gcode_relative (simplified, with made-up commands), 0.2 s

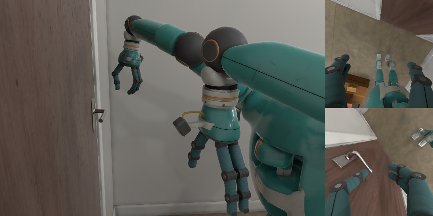R 462 -458 1136, 16 -5 -99, -66 74 -14, 45, tips 0 -33 146, 12 29 147, -12 29 147. L 440 123 1078, 0 0 -100, 0 -100 0, 126, tips 0 75 145, 12 -74 147, -12 -74 147. Camera 679 453 1330, -37 -89 -28, -93 38 2

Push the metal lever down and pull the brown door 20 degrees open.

T1 G91 G1 X18.4 Y-5.4 Z-9.5 A-1.2 B-1.1 C6.4 S33.9
T1 M100 (thumb) 0.0 5.1 -0.1
T1 M100 (index) 0.0 1.2 -0.2
T1 M100 (middle) 0.0 1.2 -0.2
